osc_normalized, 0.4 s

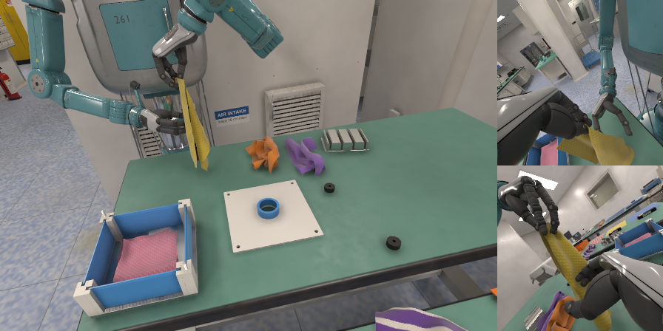R 343 99 164, -5 98 -17, 100 5 0, 40, tips 15 19 124, 21 75 125, 4 75 125. L 386 100 292, -17 -2 -98, -10 99 0, 0, tips 12 -42 124, 25 -45 124, 2 -49 126. Base. Camera 1102 175 503, -81 10 -57, 18 98 -8

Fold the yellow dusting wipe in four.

[-0.015, 0.027, -0.004, -0.003, 0.001, -0.271, 0.15, 0.000, 0.000, 0.000, 0.000, 0.000, 0.000, 0.000, 0.000, 0.000, 0.000, 0.000, 0.000, 0.000, 0.000, 0.000, 1.00, 0.000, 0.000, 0.000, 0.000, 0.000, 0.000, 0.000, 0.000, 0.000, 0.000, 0.000, 0.000]
